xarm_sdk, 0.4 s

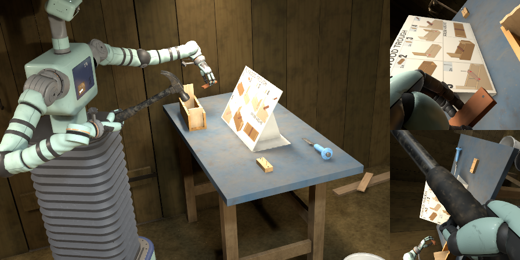R 318 -281 381, -3 95 32, 73 24 -64, 0, tips 33 56 80, 18 29 62, -2 29 60. L 495 586 168, 14 7 -99, -74 67 -6, 20, tips 11 -22 104, 18 -54 105, 3 -54 105. Base. Camera 892 -1678 973, -19 89 -42, 98 18 -8
right.set_servo_cartesian([317.7, -280.9, 380.6, -63.5, -43.9, -17.3])
right.set_gripper_position(0)
right.move_thumb(32.9, 55.7, 79.6)
right.move_index(17.9, 29.2, 62.4)
right.move_middle(-1.8, 28.6, 59.8)
left.set_servo_cartesian([494.7, 585.6, 168.0, -176.4, 8.3, -132.0])
left.set_gripper_position(209)
left.move_thumb(10.6, -21.9, 104.2)
left.move_index(17.7, -54.2, 105.2)
left.move_middle(3.3, -54.5, 105.0)
base.move(0.0, 0.0, 0.0)

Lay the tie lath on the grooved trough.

right.set_servo_cartesian([320.5, -276.2, 382.3, -63.3, -45.9, -17.4])
right.move_thumb(29.8, 62.5, 75.2)
right.move_index(17.4, 27.5, 53.1)
right.move_middle(-2.7, 30.3, 51.2)
left.set_servo_cartesian([497.2, 589.1, 164.8, -176.3, 8.1, -132.0])
left.set_gripper_position(49)
left.move_thumb(12.0, -38.8, 99.3)
left.move_index(17.2, -43.9, 102.1)
left.move_middle(3.6, -47.9, 102.4)
base.move(-9.4, -9.5, 0.1)
